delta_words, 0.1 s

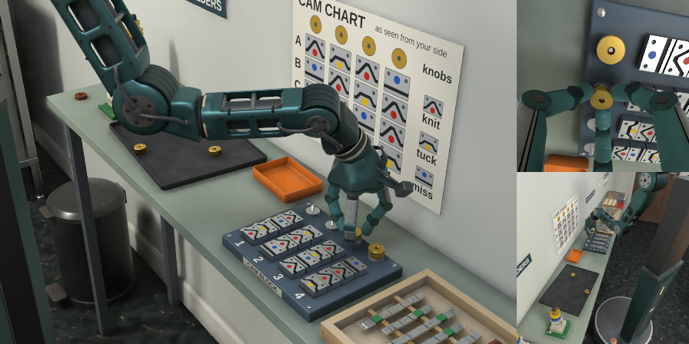R 155 678 971, 0 100 0, -97 0 -24, 24, tips 0 -21 152, 17 10 152, -18 10 152. Base. Camera 729, -1 50 87, 100 1 0

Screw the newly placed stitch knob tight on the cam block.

R left 1 up 2 near 1 ccw 22 tipright 1 open 4t500498499i502501499m497501499 B500500500
